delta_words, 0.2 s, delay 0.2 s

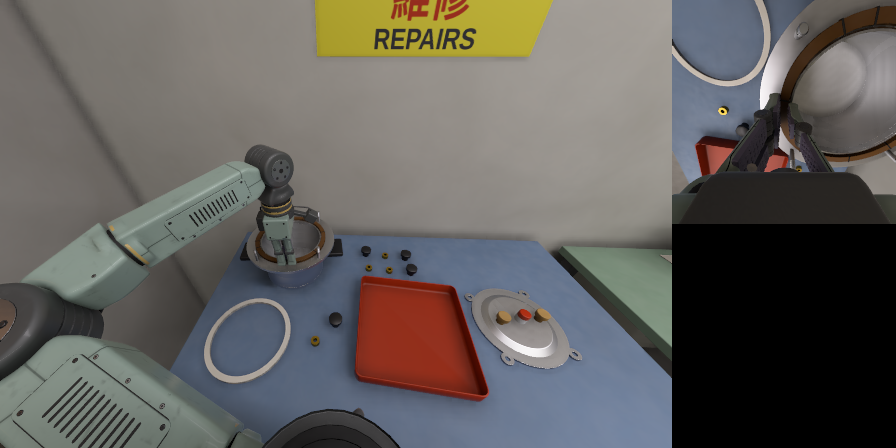R -126 419 404, 0 100 0, -6 0 100, 8. Base. Camera 561, 0 61 79, 100 0 0

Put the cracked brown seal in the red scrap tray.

R up 13 away 1 close 2 B500500500
